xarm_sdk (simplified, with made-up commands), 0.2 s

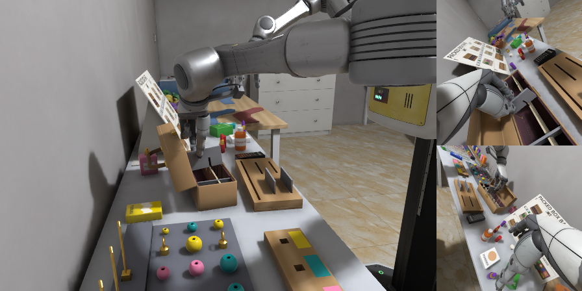R 423 -392 204, 0 0 -100, 82 57 0, 104, tips 9 -10 133, 25 112 135, 7 113 135, -11 113 131. L 648 10 107, 2 -3 -100, -7 100 -4, 0, tips 17 -44 134, 26 -59 135, 7 -59 135, -11 -47 60. Base. Camera 698 730 354, -13 -94 -31, -99 15 -3
right.set_servo_cartesian([422.5, -392.0, 204.0, 179.9, 0.1, 124.8])
right.set_gripper_position(850)
right.move_thumb(8.8, -10.0, 133.1)
right.move_index(24.9, 112.3, 134.9)
right.move_middle(6.5, 112.7, 135.3)
right.move_ring(-11.4, 113.1, 131.3)
left.set_servo_cartesian([647.6, 10.2, 107.0, -177.9, 1.2, -175.7])
left.set_gripper_position(0)
left.move_thumb(17.4, -43.8, 134.3)
left.move_index(25.6, -59.5, 135.3)
left.move_middle(6.8, -59.1, 134.8)
left.move_ring(-10.7, -46.9, 60.3)
base.move(0.0, 0.0, 0.0)

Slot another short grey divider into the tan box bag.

right.set_servo_cartesian([422.4, -392.0, 204.1, 179.9, 0.1, 124.8])
left.set_servo_cartesian([646.6, 10.3, 104.1, -177.9, 3.2, -175.7])
left.move_thumb(15.4, -56.8, 129.4)
left.move_index(24.2, -52.7, 132.8)
left.move_middle(5.9, -53.8, 132.6)
left.move_ring(-10.7, -47.0, 60.4)
